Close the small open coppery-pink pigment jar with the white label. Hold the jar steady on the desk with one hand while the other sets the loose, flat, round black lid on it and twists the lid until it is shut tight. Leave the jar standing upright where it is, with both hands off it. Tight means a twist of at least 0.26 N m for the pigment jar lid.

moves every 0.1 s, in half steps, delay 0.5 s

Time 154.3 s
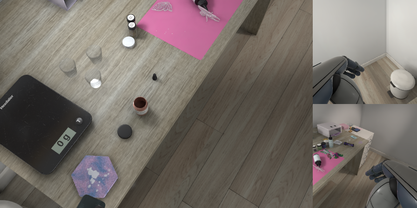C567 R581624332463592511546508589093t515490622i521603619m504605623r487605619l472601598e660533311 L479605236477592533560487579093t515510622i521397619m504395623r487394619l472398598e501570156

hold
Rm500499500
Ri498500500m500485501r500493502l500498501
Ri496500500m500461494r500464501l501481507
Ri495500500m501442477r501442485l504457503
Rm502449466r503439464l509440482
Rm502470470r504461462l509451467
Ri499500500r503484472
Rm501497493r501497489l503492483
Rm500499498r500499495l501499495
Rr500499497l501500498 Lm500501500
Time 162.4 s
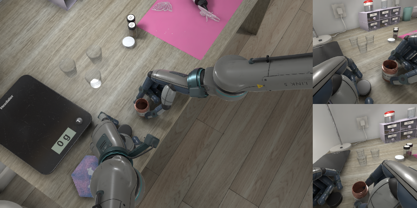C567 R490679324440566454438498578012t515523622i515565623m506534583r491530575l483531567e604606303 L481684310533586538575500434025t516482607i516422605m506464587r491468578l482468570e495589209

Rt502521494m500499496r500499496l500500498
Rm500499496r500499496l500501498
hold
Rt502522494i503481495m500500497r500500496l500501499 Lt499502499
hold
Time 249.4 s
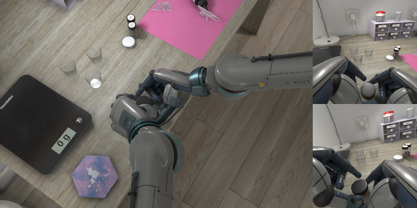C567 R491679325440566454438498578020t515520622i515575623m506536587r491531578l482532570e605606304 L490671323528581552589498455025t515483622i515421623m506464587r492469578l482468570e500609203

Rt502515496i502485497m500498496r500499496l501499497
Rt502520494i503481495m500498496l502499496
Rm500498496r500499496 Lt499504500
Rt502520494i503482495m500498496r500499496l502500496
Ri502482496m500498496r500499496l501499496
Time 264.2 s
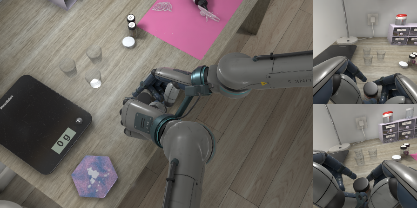C567 R492679326440565454438498578018t514527622i515584623m506537587r492531578l482532570e606606305 L491671323506581559599504484022t515480622i515424623m506464587r491468578l482468570e504614207

Rt501506499i499500500
Rt501506499i500501500 Lt497507501
Rt501506499
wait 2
Rt502505500i500505500 Lt498507500
hold
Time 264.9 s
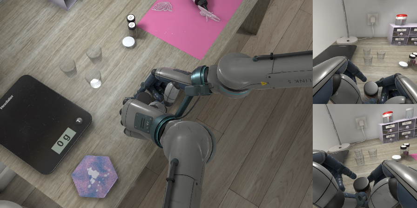C567 R492679326440565454438498578014t513529623i515579623m507536586r492531578l482532570e606606305 L491671323506580559599504484021t515480622i515424623m506464587r491468578l482468570e504614207

Rt502506500
Rt502506499 Lt497508501
hold
Rt502506499
Rt502505499 Lt497508501
hold
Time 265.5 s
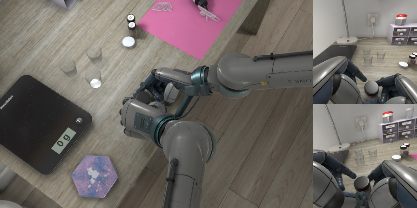C567 R492679326440565454438498578014t513531623i515583623m507536586r492531578l482532570e606606305 L491671323506580559599504484022t515480622i515424623m506464587r491468578l482468570e504614207

Lt497509500
Rt502505498i500495501l501500500
Rt503511495i500488500m500499496r500499496l501500497
Rt502504500i500496500m499500500r499500500l500501500
Rt502500500i500502500 Lt497507501
Rt503508497i500496500m500499500r500500499l501500500 Lt497506500
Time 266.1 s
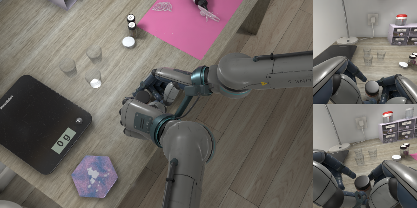C567 R492679326440565454438498578012t513533623i515584623m507536586r492531578l482532570e607606305 L491671323506580559599504484022t515480622i515424623m506464587r491468578l482468570e504614207

Rt504517493i501485499m501498496r500499496l501499496
Rt504519493i501482499l502499496 Lt498505500
Rm500498496r500499496l502499496 Lt498505500
Rm500498496r500499496l502500496
Rt505523491i502480498m500499496r500499496l501500496 Lt498504500
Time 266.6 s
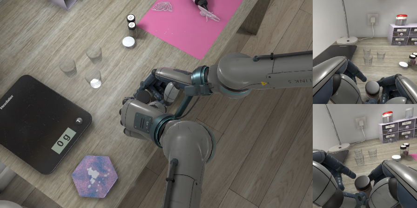C567 R492679326440565454438498578011t513533622i515581623m506536586r491531578l482532570e607607305 L491671323506580559599504484023t515481622i515424623m506464587r491468578l482468570e504614207

Rt507533482i504467492m500499496r500499496l501499496 Lt498504500
Rt507535480i504464491m500499496r500499496l500499496 Lt498503500
Rt507535480m500499496r500499496 Lt498503500
Rt508536479m500499496r500499496 Lt498503500
Rm500500497r500500496l500501498 Lt497504500
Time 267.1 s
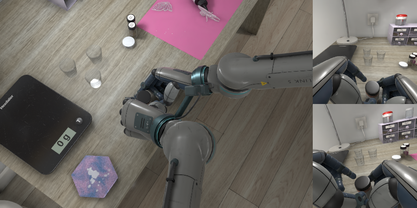C567 R492679326440565454438498578005t513535621i515577623m507533580r491530572l483531563e606606305 L491671323506580559599504484022t516480621i515424623m506464587r491468578l482468570e504614207

Lt497504500
Rt508536480m500501498r500500497
hold
Rm500501498r500500497 L499502502t497503500
L498502508500498500500
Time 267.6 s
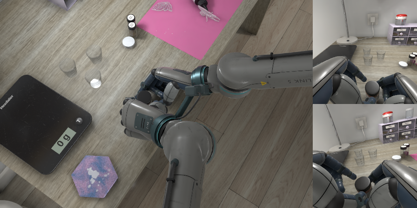C567 R492679326440565454438498578003t512535622i514575623m507531574r492528567l483530558e606606304 L491671323507581559599504484020t516479620i515424623m506464587r491468578l482468570e504614207

L496502514500496500500
L495502515500496500500t498502500
L496504514500496500500
L498506508500496500500t501500501
L501506503
L500508500500498500500t502500501
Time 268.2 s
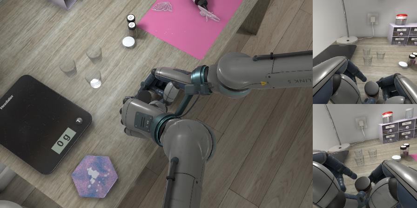C567 R492679326440565454438498578004t513535622i514575623m507533570r492528564l483531556e606606304 L491671324506580559599503485021t514479619i515424623m506464587r491468578l482468570e505614207

L500508500t501503502i500509500
L500506500499498502500t500507503
L500504500499500502500t500507502i500509499
Li501507499
L502504501500502500500
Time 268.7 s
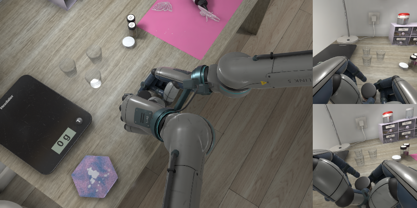C567 R492679326440565454438498578004t513535622i514575623m507533570r492528564l483531556e606606304 L491672326505581559599503487020t514478619i515424623m506464587r491468578l482468570e506615210

Lt500494499i501505499m500500499r500500499
Lt500481496i502517496m500502496r500501496l501501497
L502504501499502502500t502470490i505529490
Rt507536479l501500501 L499502502501508503500t502470490i505531489m500502496r500501496l502501496
L497502501501526503500t502471489i506533488m500502496r500501496l502500496
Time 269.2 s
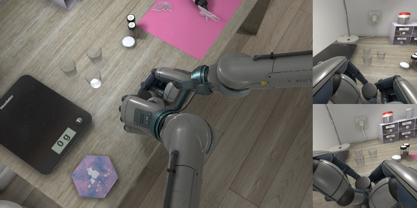C567 R492679326440565454438498578004t512535622i514575623m507533570r492528564l483531556e606606304 L490672326505581559599503488017t516481621i515434623m506464587r491468578l482468570e506615210

L495504502501546503500m500502496r500501496l502500496e487492472
L494504504501562503500m500501496r500501496l501501496
L496502505503568504500t500471489m500501496r500501496l501501496
L496500505503556504500t498471489m500501496r500501496l500501496
L500500504504540502500t496471489m500501496r500501496e478446518
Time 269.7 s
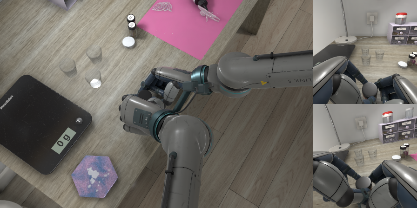C567 R492679326440565454438498578004t513535622i514575623m507533570r492528564l483531556e606606305 L490673326508581559598504482012t516477621i516435623m506466583r492469575l483469566e506614210

L506500505504534502500t495471489m500501496r500501496l500500498
L501498503502528501500t494471489m500501496r500500496e484424543
Rt502536479 L494498499501516503500
Lm500500497r500500497l500499499
hold
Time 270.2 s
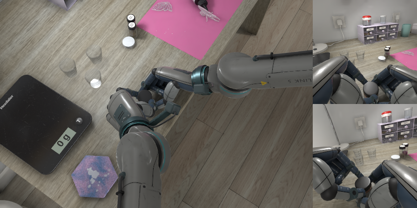C567 R492679326440565454439499579004t516534622i514574623m507533570r492528564l483531556e606606305 L490673326533581549578507437010t522477621i515435623m507468577r492471569l484470560e500607206

hold
Rt503531483i505471493m500500499 L508502502499492497500t493472489i505529489m500499498r500499497
Rt501527486i504476495 L507502499497482496500t492475491i504526491
Rt501524488i504480496 L503502495498476499500t493478492i504524492
Rt501522490i503484498 L502502496500472500500t494480493i500522493
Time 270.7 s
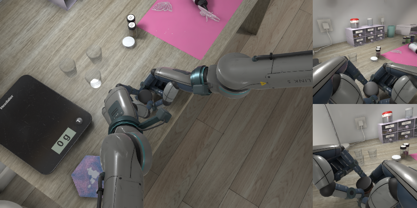C567 R491679326440565454439499579002t514536621i514573623m507533570r492528564l483531556e606606305 L490673326539581544567508426010t521477622i515436622m507468572r492472566l483469557e497595212

Rt501514494i501492499r500500499 L501502498500472500500t500481494i494518494
Rt501504499i499498500l500500501 L498504499500480500500t505482496
Rt502499500i499501500r499500500l500500499 L497504501500492500500t507482496i500517495
Rt502497500i499503500r499500500l501500500 Lt508482496i501516496
Rt502494500i499504500m500500501r500500501l500500501 Li501515496
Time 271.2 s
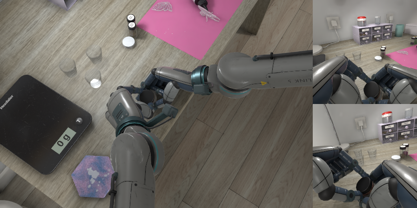C567 R492679326440565454438498579000t512538621i516569623m507532569r492528564l483531556e607606305 L490673326534581549576507436010t512477621i521437623m507467570r492471564l483469556e499603207

Rt504473501i499517499m500502506r500501506l500500506
Rt505469500i499519498m500502512l500500510
Rt504479499i500514498m499503516l500500506 Li502514496
Rt501495499i500499500m499503513r500501503l500501507 L498502499
Rt500503500i500492501m499504509r500501503 L498502495
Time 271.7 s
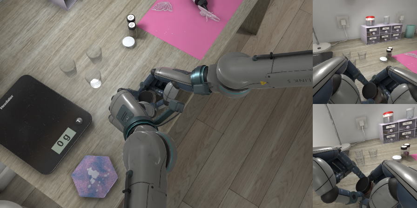C567 R491679326440565454438498578004t510535621i516575623m507533570r491528564l483531556e606606305 L490673326529580552583506444012t512479621i517437622m507467570r492471564l483469556e500608206

Ri500492501m499504509r500501503 L497500492t501487497i502514497
Rr500501503 L497500488t500489497i501513497
Rm500502505r500501503l500501502 L495502487t500491498i501512498
Rm500501502l500501502 L496502489t500495499i501508499
Rm501499496l500501502 L498502495t500496499i501505499m500500501r500500499
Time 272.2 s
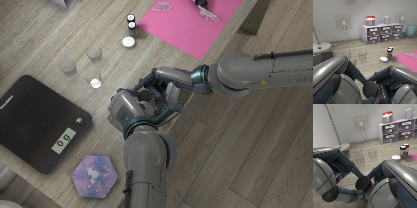C567 R492679326440565454438498578040t515509621i515590622m506536586r492530572l482531565e606606305 L490673326528580552583506445011t516477621i516435623m507467570r492471564l483469556e500608206

Rm500498495l500500502 L499504497t500498500i500501500m500500501r500500499
Rm500498495 Lt500500499i500498500m500500499r499500500l499500500
Lt500502500i499496500m500500499r499500500l500500499
Rm500499498l500500501 Lt500504500i500493500m500500501r500500501l500500501
Lt500508501i500487500m500498505r500499505l501500505
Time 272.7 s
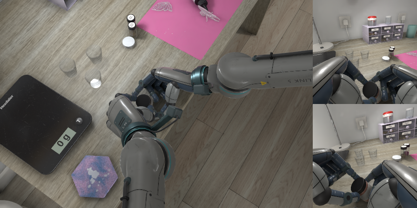C567 R492679326440565454438498578036t515511622i515585623m506539593r492531577l482532568e606606305 L489673323528580552583507445012t516479622i515435623m507467570r492471564l483469556e500607203

L500498500t499504500i500490500m500498508r500499506l500500509
Lt499501500m500498512l500499510
L500498500500496500500m500499507r500500506l500500504
L506494501498484499500r500500506l501500505
L510488502499474497500m499499503l501500505
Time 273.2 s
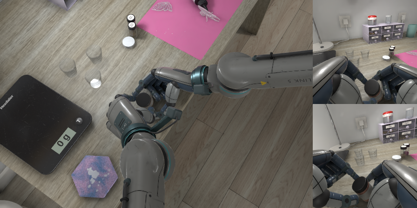C567 R492679326440566454438499578035t515511621i515584623m506537587r492532578l482532570e606606305 L489673323528581552583506445018t516481621i515429623m507467570r492471564l482469556e500608203

L507490503501480498500r499499503
L504496502500492500500m500499503r499499502l500499502
Lm500499503l500499501
Ll500499501
R502500501 Lm500499502l500499502
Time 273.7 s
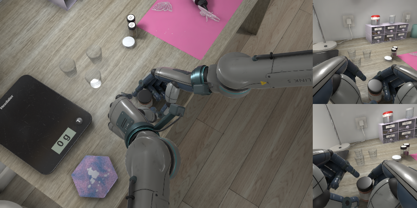C567 R492679326440566454438499578034t515511621i515584623m506536587r492532578l482532570e606606305 L490672323525581554587506451026t515484622i515421623m507465581r492470575l482469566e500608203

R502500505
R505500509t500501500i500499500 Lm500500501
R505500509
R504500511
hold
hold
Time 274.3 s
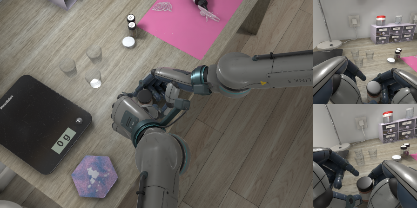C567 R492679326440566454438499578034t515511621i515584623m506536587r492532578l482532570e606606305 L490671323521581555590505457027t515484622i515421623m506464586r491469578l482468570e501609203

Ri499496500
Rt500503500i500491500
hold
Ri500493500
Rt500502500i500496500
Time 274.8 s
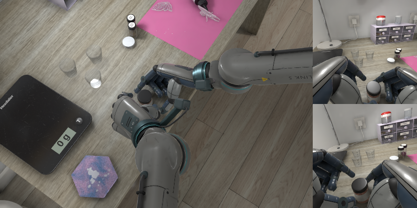C567 R493679328440565454438498578033t515512622i515583623m506536587r492532578l482532570e606606305 L490671323521581555590505457027t515484622i515421623m506464587r491469578l482468570e501609203

Rt500502500
Rt500503500i500498500
Rt500503500i499498500
Rt500504500i499498500
Rt500504500i500498500
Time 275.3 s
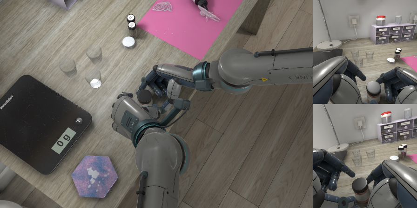C567 R493679328440566454438498578026t515515622i515575623m506536587r492532578l482532570e606606305 L490671323521581555590505457027t515484622i515421623m506464587r491469578l482468570e501609203

Rt500504500i500498500
Rt500504500i500497500
Rt500504500
Rt500504500i500497500
Rt500504500i500497500
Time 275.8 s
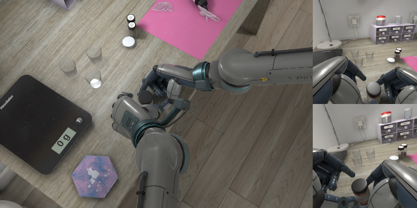C567 R493679328440566454438498578020t515519622i515571623m506536587r492532578l482532570e606606305 L490671323521581555590505457027t515484622i515421623m506464587r491469578l482468570e501609203

hold
Rt501510497i502490498m500499497r500499497l501500498
Rt502516495i503483496m501498496r500499496l502499496
Rt502517495i503483496m501498496r500499496
Rt501518495i502482496m500498496r500499496l502499496
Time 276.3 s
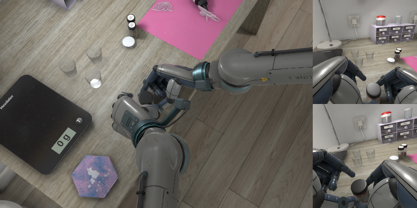C567 R493679328440566454438498578014t515524622i515569623m506536587r492532578l482532570e606606305 L490671323521581555590505457027t515484622i515421623m506464587r491469578l482468570e501609203

Rm500498496r500499496l501499496
Rt502517495m500499496r500499496l501499496
Rm500499496r500499496l501499496
Rm500499496r500499496l501500497 Li500502500
Rt503527490i505472491m500499496r500499496 L505500504500490500500t500497500i500505500l501500500
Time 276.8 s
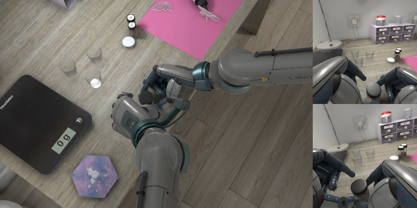C567 R493679328440566454438498578010t515525622i516567623m507534583r492531575l483531566e606606305 L490671323521581555590505457027t515484622i515421623m506464587r491469578l482468570e501609203

Rt504530487i506468489m500499496r500499496l500501498 L510500511499476497500t501487498i501515499m500501497r500501497l501500498
Rt504532487i504467488m500499496r500499496 L511500514499466497500t500498500i500503500m500500499r500500499l501500500e519520529
Rm500500496r500500496l500501498 L510502511499462497500t501490498i501511499m500501498r500500497l501500499e520520532
Rt505531487 L506504505498470499500t499504501i499494500m500499502r500499501l500499502e516514527
L504506502500482500500
Rt505532486i506467488m500500498r499501498 L500508500500492500500i499493500r500500501
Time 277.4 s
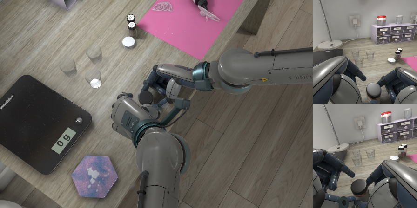C567 R493679328440566454438498578009t515526622i517567623m507532576r492529569l484530560e606606305 L490671324520581556591505460025t515483622i515422623m506464587r491469578l482468570e501610204

L500508500500496500500t500500501i500498501
L502506501t500496500i500503500
Lt500495500
L500504500500502500500t499501500i500508500
L498502499t499502500i500503500
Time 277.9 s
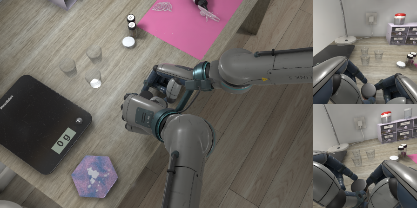C567 R493679328440566454438499578008t515526622i515567623m507532571r492528565l483531557e606606305 L492672326506581559599503485018t515478621i515427623m506464586r491468578l482468570e505614210

L498502499499502502500t499499500i500499500
Lt500485496i501510498m500501497r500501497l501500498
L500502500500502500500t501473491i503523494m500502496r500501496l501501496
L498500499500502500500t502468487i505532489m500502496r500501496l502501496
L497500501500516500500t502474490i505527492m500502496r500501496l502501496
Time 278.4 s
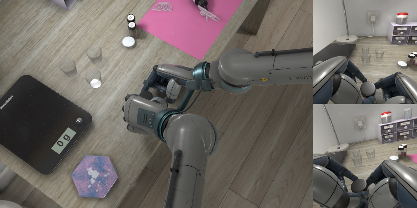C567 R493679328440565454438498578008t515527622i515567623m507532570r492529564l483531557e606606305 L492673326506580559599503486015t516476622i515429623m506463587r491468579l482468570e505614211

L495500502501538503500t501481494i502518496m500502496r500501496l502500496
L493502501500556504500t500479493i500520495m500502496r500501496l501501496
L492502503502566505500t499475491i501523493m500501496r500501496l501501496
L494500504503562504500t499472489i504529491m500501496r500501496l500501496
Rt501532486r500500498 L495500502504546502500t498469487i505532490m500501496r500501496
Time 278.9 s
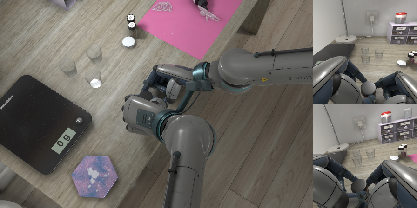C567 R493679328440565454438498578008t516527622i515567623m507532570r492529564l483531557e606606305 L492673326506581559599503485011t516474621i516431623m506465584r491469576l482468567e505614210

L498500504504534502500m500501496r500501496l500500498e483446523
L503500504502528501500i505532489m500501496r500500496l501499498
L500498504502526501500t494470487m500500496r500500496
Rt497533486 L495496502502518501500
Lt493469486m500500497r500500497
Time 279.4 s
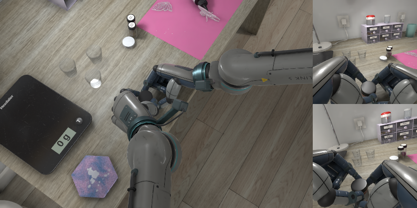C567 R493679328440566454438498579008t519526622i515567623m507532570r492529564l483531557e606606305 L491673326530581550581506442009t521473622i515431623m507467578r492471570l484470560e500607206

Rt495532486i506467488
hold
Rt494531487i506468489 Lt491470486i502529490m500499499r500500497
Rt492528488i505471490 L513502502500496500500t490472488i501526492
Rt492526489i505473491 L509502500498488499500t490474489i502524493
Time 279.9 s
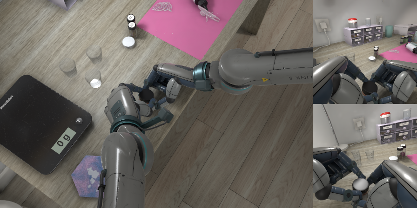C567 R492679328439565455439498579008t521526622i515566623m507532570r492529564l483531557e607606305 L491673327541580544565508424009t524474622i518432623m507468572r492472566l484469557e497592215

Rt492525490i504474492 L502502492498482499500t491476490i504523493l500500501
Rt492524491i502475493 L500502496498478499500t491477491i504523494
Rt494523491i501476493 L502502496498472499500t492477491i504522494
Rt496522492 L501500498500472500500t496487496i502512498r500500499
Lt501499500i500501500r500500501l501500500
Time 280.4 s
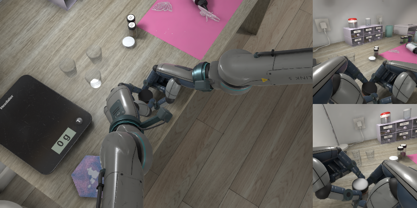C567 R492679328440565455439498579008t520526622i515567623m507532570r492529564l483531557e607606305 L492673327540580544566508425009t522474622i515432623m507468570r492472565l484469556e497594213

L500500500500496500500t502502500i499498500
Rt498521493i503477494 L500500500500498500500t501503499i500496500
Rt500512497i501487498r500500499 L500492500t500500499i500498500r500500499
R502500501500498500500t501501500i499499500r500500499 L501478498t500502499i500497500
Rt502498500i500502500r499500500 L501462494t498507500i500495500m500499505r500500503l499500504
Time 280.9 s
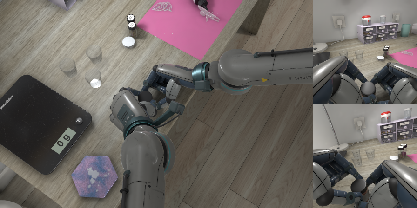C567 R492679328440565454439498579009t515526622i516567623m507532570r492529564l483531557e606606305 L491673326530581551582506443010t518474622i515431623m507467570r492472564l483469556e500607206

R500500500500498500500t502496500i500504500r499500500 L501448485t496507500m500499510l499500505e485476475
Rt501491500i500509500m500500503r500500503l500500502 L502436477500502500500t496504500m500500510r499498509l499499510e483470465
R500498500500498500500t500487500i499514500m500501507r500501505l500500505 L503430466t497500500m500498509l500500505e481464456
Rt500490500i499510500m500503512r500501505l500500507 L504434460i500499500r500499505l500499508
R499500502500498500500t500495500m500503512l500501509 L504442460m499497505r500499503
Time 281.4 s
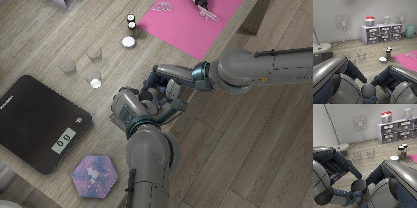C567 R493679328440565454438499578009t513526622i516568623m507532570r492529564l483531557e606606305 L491671326528581552583507445016t520478622i515428623m507467570r492472565l484469556e500606205

R503496504m499503509r500501503l500501505 L505452462m499499503r500499503l500499505
R512486508t500501500m499502505r500501503l500501504 L503464466m500499503
R523474517m500501503r499501503 L503476475501502498500l500499502
R531464523500502500500r499501503l500501502 L503490488
R537458524r500501503l500501502 L501498498
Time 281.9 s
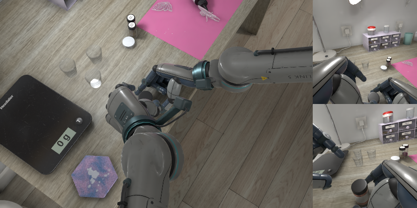C567 R493679328441566453436499577029t515513622i516582623m507533576r492529569l483531561e606606304 L492654319528581552583507445024t515483622i515423623m507466582r492470574l483469565e495598195

R543452527l500501502
R544450525500502500500r500500502
R540452523l500500503
R535460519
R530468516
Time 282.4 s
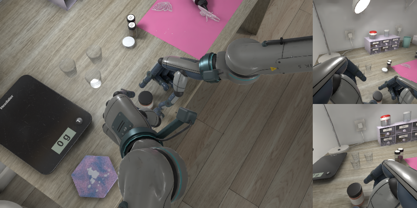C567 R497674331441566453437499577031t515513622i516582623m506536586r491531575l482532567e612601311 L493645311529580552582507444025t515483622i515422623m507464586r492469578l482468570e493592187

R519478511
R509490504
hold
hold
hold
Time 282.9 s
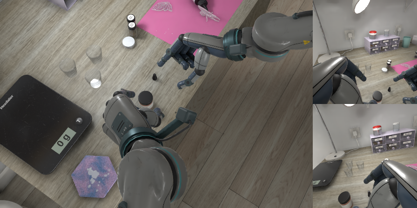C567 R508661338440566454438498578031t515513622i516582623m507536586r491531578l482533570e625590321 L493645311529580552582507444025t515483622i515422623m507464586r492469578l482468570e493592187

hold
hold
hold
hold
hold
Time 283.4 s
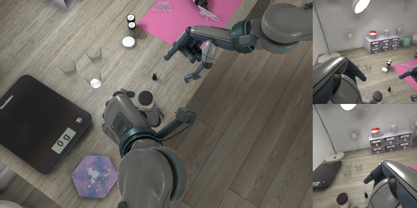C567 R510658339440566454438498578031t515513622i516582623m507536586r491531578l481533570e627587322 L493646311529580552582506444025t515483622i515422623m507464586r492469578l482468570e493592187

hold
hold
hold
hold
hold
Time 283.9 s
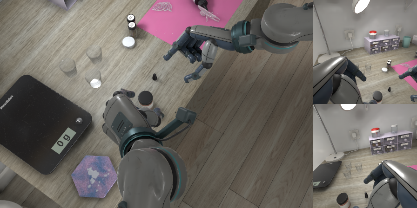C567 R510658339440566454438498578031t515513622i516582623m507536586r491531578l481533570e627587322 L493646311529580552582506444025t515483622i515422623m507464586r492469578l482468570e493592187

done
